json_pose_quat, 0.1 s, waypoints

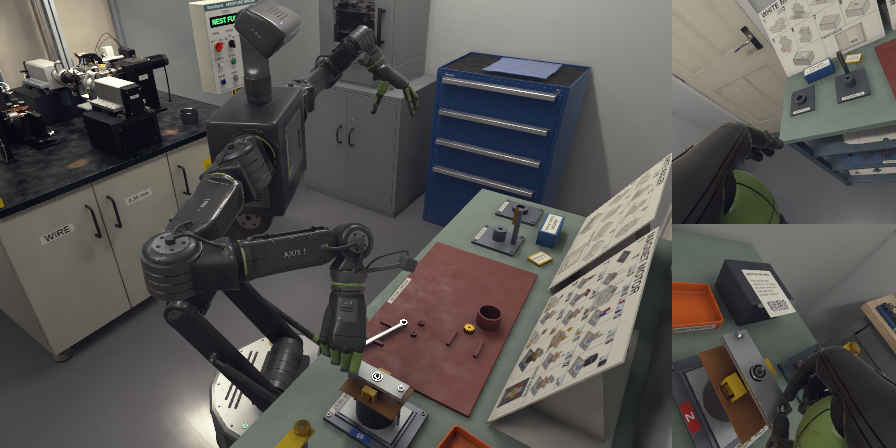R 312 -507 112, 0 1 -100, 4 -100 -1, 7, tips 18 32 106, 18 62 108, 7 44 69, -10 40 61, -22 40 54. L 333 302 305, 0 0 -100, -100 0 0, 96, tips 15 12 123, 21 -106 124, 4 -106 125, -13 -107 122, -28 -104 102. Base. Camera 376 -1083 775, -13 84 -53, 99 15 -1
{"right": {"position": [0.312, -0.507, 0.112], "rotation": [0.007, -1.000, -0.022, 0.001], "gripper": 0.007, "thumb": [0.018, 0.032, 0.106], "index": [0.018, 0.062, 0.108], "middle": [0.007, 0.044, 0.069], "ring": [-0.010, 0.040, 0.061], "little": [-0.022, 0.040, 0.054]}, "left": {"position": [0.333, 0.302, 0.305], "rotation": [0.001, 0.707, -0.707, -0.001], "gripper": 0.096, "thumb": [0.015, 0.012, 0.123], "index": [0.021, -0.106, 0.124], "middle": [0.004, -0.106, 0.125], "ring": [-0.013, -0.107, 0.122], "little": [-0.028, -0.104, 0.102]}, "base": [0.000, 0.000, 0.000]}

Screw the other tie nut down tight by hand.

{"right": {"position": [0.313, -0.510, 0.113], "rotation": [0.004, -0.936, -0.351, -0.002], "gripper": 0.008, "thumb": [0.018, 0.031, 0.107], "middle": [0.007, 0.043, 0.074], "ring": [-0.010, 0.040, 0.063], "little": [-0.021, 0.039, 0.059]}, "left": {"position": [0.332, 0.302, 0.306], "rotation": [0.001, 0.708, -0.707, -0.001]}}
